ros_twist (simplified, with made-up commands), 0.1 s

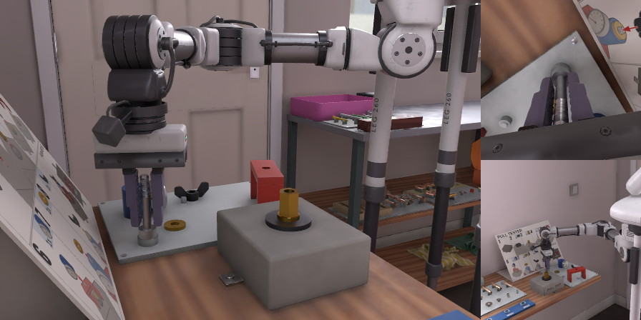R 793 87 39, -1 0 -100, 90 -43 -1, 18. Camera 934 616 256, -46 -85 -25, -88 47 0

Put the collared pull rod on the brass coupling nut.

twist: {linear: {x: 0.000, y: 0.000, z: 0.000}, angular: {x: 0.00, y: 0.00, z: 0.00}}
gripper: {position: 0.007}
